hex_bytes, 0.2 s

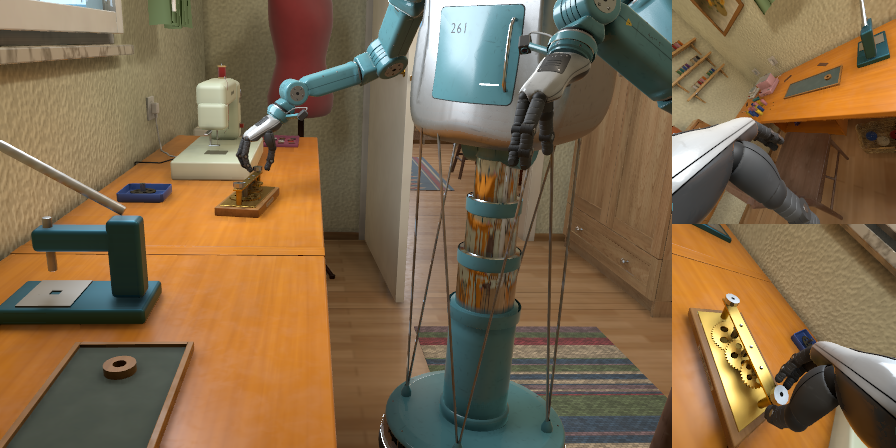R -204 329 1613, 0 100 1, -94 1 -34, 33, tips 15 23 124, 24 70 125, 6 71 125. L 279 143 836, 0 100 0, 60 0 80, 96, tips 15 12 123, 21 -106 124, 4 -106 125. Base. Camera 413, 1 29 96, 100 -2 0

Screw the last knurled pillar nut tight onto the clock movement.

7F77F57FA8018054D1A87800800800800800800800800800800800800800800800000800800800800800800800800800800800800
